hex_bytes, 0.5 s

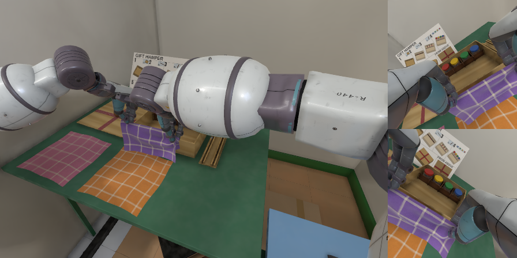R -69 411 508, 0 100 -1, 36 1 93, 0, tips 18 48 153, 26 64 155, 4 63 155. L -238 388 573, 0 100 0, -37 0 -93, 0, tips 22 -54 151, 30 -65 153, 6 -67 153. Base. Camera 1376, 1 60 80, 100 -1 0

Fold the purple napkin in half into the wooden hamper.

8A4B528D1800800800FFF80080080080080080080080080075B4638EC89580A7EBFFF800800800800800800800800800800800800
